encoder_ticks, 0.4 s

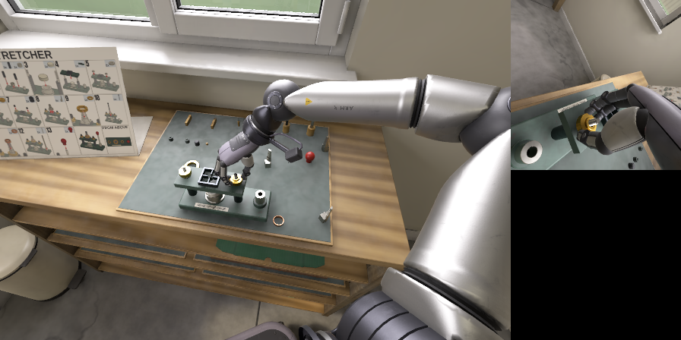R joints 135 53 43 110 143 49 124, 436 -97 924, -1 0 -100, 10 99 0, 19, tips 12 24 104, 21 55 106, 5 56 105, -8 36 47. Torso joints 683. Base. Head -20 51. Camera 122 -27 1350, 59 -21 -78, -34 -94 0
3581,2652,2539,3304,3672,2607,3459,19,12,24,104,21,55,106,5,56,105,-8,36,47,683,0,0,2048,1819,2631

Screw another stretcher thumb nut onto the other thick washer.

3522,2628,2591,3243,3710,2700,3326,26,12,20,104,21,60,106,5,60,106,-8,37,47,683,0,0,2048,1820,2631
